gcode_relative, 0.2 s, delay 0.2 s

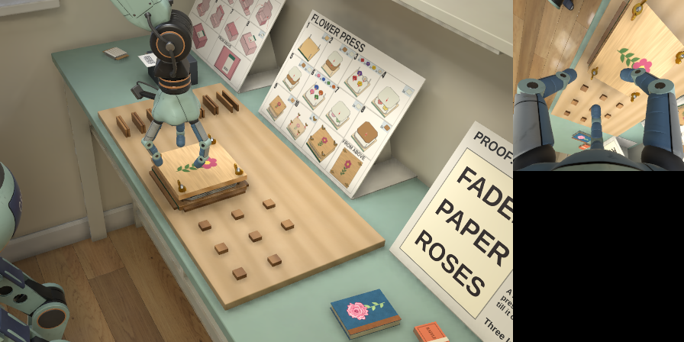R 395 -115 944, 0 0 -100, 98 19 0, 75, tips 0 -44 146, 38 22 147, -43 19 146. Base. Camera 161 -1090 1632, 31 75 -59, 93 -36 3

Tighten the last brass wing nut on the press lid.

G91 G1 X-9.1 Y13.0 Z33.5 A0.0 B0.0 C0.0 S79.9
M100 (thumb) 0.0 -1.4 0.2
M100 (middle) 1.2 1.1 0.5
